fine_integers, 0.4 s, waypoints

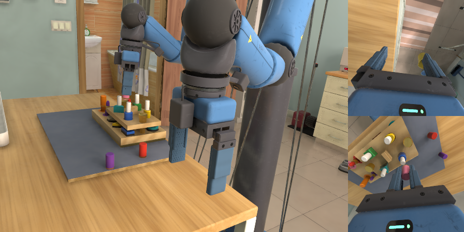R 405 -121 179, 11 5 -99, 35 93 8, 21. L 505 385 185, 0 0 -100, 0 100 0, 94. Base. Camera 761 705 409, -52 -79 -32, -85 53 7
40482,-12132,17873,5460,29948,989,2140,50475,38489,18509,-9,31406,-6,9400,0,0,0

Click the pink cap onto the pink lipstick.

35070,-26038,17629,5360,29772,199,1330,50466,38472,18528,-5,31399,22,9400,12,-5,1
